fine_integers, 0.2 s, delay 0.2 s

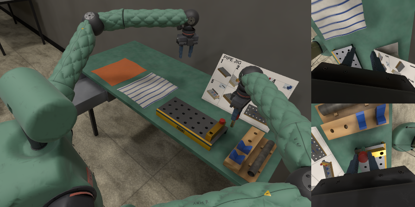R 818 -102 1043, 1 -1 -100, -97 -25 -1, 27. L 861 349 1130, 0 0 -100, 96 -27 0, 46. Base. Camera 141 -471 1665, 42 64 -64, 85 -52 4
81794,-10226,104277,24794,-19282,144,2695,86093,34874,112953,24980,19009,7,4571,0,0,0

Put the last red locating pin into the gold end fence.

73967,-7267,104935,24900,-19192,-39,0,86086,34865,112980,24984,19010,14,4571,-3,-2,-3
